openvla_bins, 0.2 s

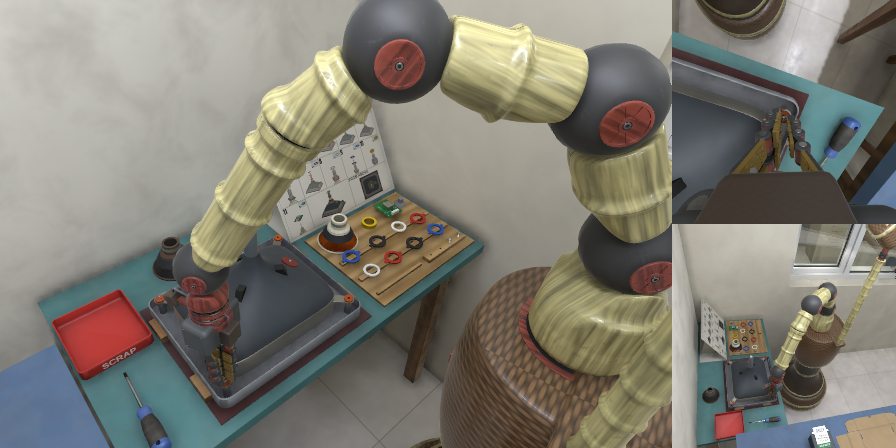R -212 277 855, -5 77 63, -45 55 -71, 7. Base. Camera 834, 5 -77 -63

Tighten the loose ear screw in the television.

130 127 129 124 195 182 0 128 128 128
